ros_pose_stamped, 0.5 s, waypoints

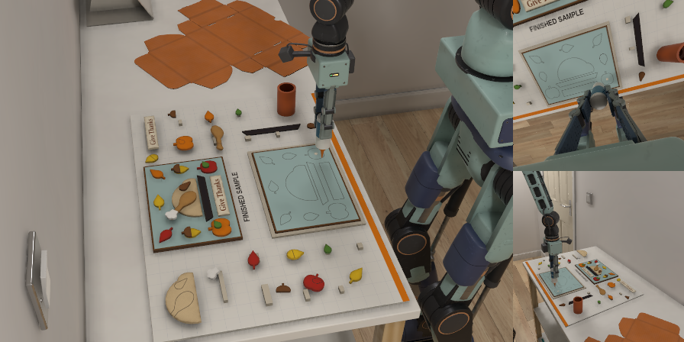R 350 -61 118, 0 1 -100, -1 -100 -1, 30. Base. Camera 711 1060 1018, -14 -74 -66, -98 20 -1
pose: {position: {x: 0.3498, y: -0.0608, z: 0.1182}, orientation: {x: -1.000, y: 0.004, z: -0.001, w: 0.003}}
gripper: {position: 0.0305}
base: {forward: 0.0000, left: 0.0000, turn_left: 0.000}

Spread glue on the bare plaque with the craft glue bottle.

pose: {position: {x: 0.3460, y: -0.0354, z: 0.1104}, orientation: {x: -1.000, y: 0.004, z: 0.000, w: 0.004}}
gripper: {position: 0.0261}
base: {forward: -0.0001, left: -0.0001, turn_left: 0.000}
